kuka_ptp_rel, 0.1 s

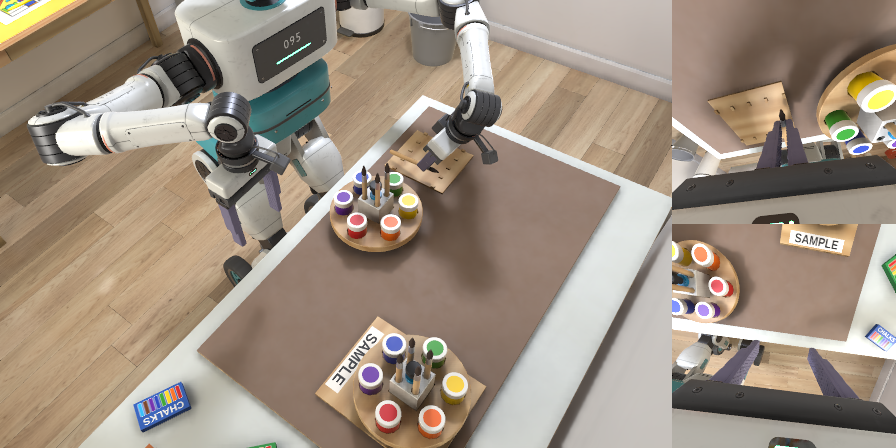R joints 136 64 -117 110 -67 98 -145, 390 -320 961, 0 0 -100, 14 -99 0, 90. L joints 97 17 -104 66 -59 101 -131, 451 111 833, -46 0 -89, 3 -100 -1, 9. Torso joints 244. Base. Camera 1004 -636 1790, -47 39 -79, 70 72 -6

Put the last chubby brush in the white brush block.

L: PTP_REL {A1 2.14, A2 1.69, A3 0.51, A4 5.91, A5 -1.80, A6 -2.58, A7 2.86}
L: GRIP(0.3)
